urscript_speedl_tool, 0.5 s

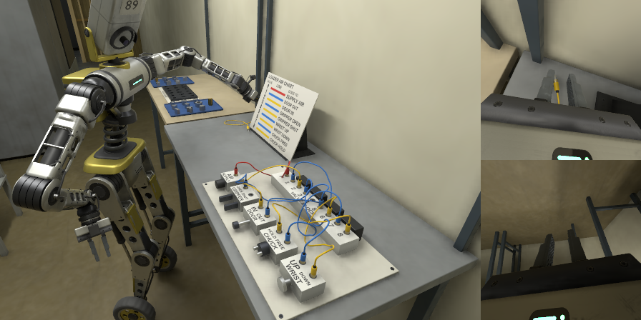R -482 786 719, 33 81 -48, 82 0 57, 26. L 117 522 1595, 65 68 35, 49 -2 -87, 24. Base. Camera 1491, 0 49 87, 100 0 0

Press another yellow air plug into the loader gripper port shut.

speedl(in_tool([0.000, 0.000, 0.000, 0.00, 0.00, 0.00]), a=5) # right
rq_move(196) # right
speedl(in_tool([-0.018, 0.000, 0.031, 0.01, 0.02, 0.03]), a=5) # left
rq_move(200) # left
set_base([0.000, 0.000, 0.000])
